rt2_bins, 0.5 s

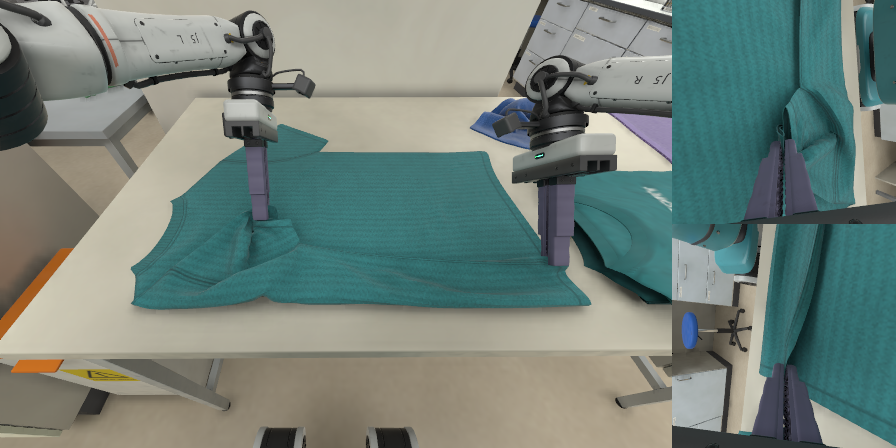R 372 -330 851, -73 -1 -68, 68 0 -73, 3. L 460 128 857, -58 -1 -82, -82 -2 58, 4. Base. Head 0 49. Camera 148 0 1180, 66 0 -75, 0 -100 0

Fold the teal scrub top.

0 128 128 127 128 128 128 254 129 128 126 128 127 128 243 128 128 128 128 128
